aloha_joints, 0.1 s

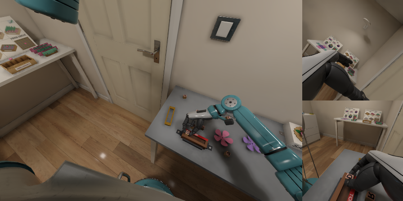R joints 46 28 -47 79 92 -83 -31, 410 -95 44, -54 14 -83, 27 96 -1, 4, tips 16 34 124, 16 62 125, 7 45 63. L joints -3 147 32 134 -115 106 28, 451 368 542, 93 35 -10, 35 -94 0, 96, tips 15 12 123, 21 -106 124, 4 -106 125. Torso joints 310. Base. Camera 141 20 561, 62 17 -77, 26 -96 0
[-0.061, 2.559, 0.556, 2.342, -2.007, 1.842, 0.488, 1.00, 0.015, 0.012, 0.123, 0.021, -0.106, 0.124, 0.004, -0.106, 0.125, 0.808, 0.485, -0.815, 1.384, 1.612, -1.445, -0.545, 0.04, 0.016, 0.034, 0.124, 0.016, 0.062, 0.125, 0.007, 0.045, 0.063, 0.310, 0.000, 0.000, 0.000]

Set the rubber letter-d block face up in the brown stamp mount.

[-0.061, 2.559, 0.556, 2.342, -2.007, 1.842, 0.488, 1.00, 0.015, 0.012, 0.123, 0.021, -0.106, 0.124, 0.004, -0.106, 0.125, 0.809, 0.483, -0.816, 1.381, 1.613, -1.447, -0.543, 0.06, 0.016, 0.032, 0.124, 0.015, 0.062, 0.125, 0.007, 0.045, 0.063, 0.310, 0.000, 0.000, 0.000]
